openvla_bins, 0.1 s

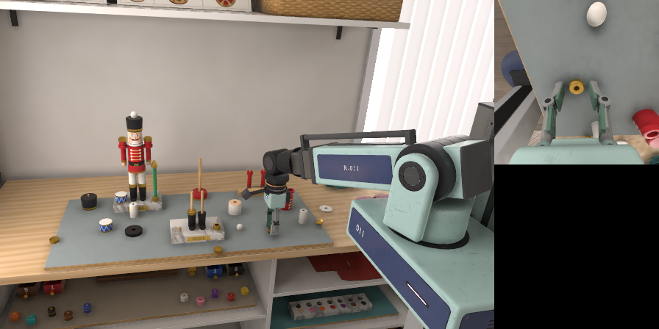R 80 200 1278, -6 92 38, -21 -38 90, 43. Base. Camera 705, 6 -92 -38

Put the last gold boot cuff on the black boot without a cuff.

128 128 128 128 128 128 114 128 128 128
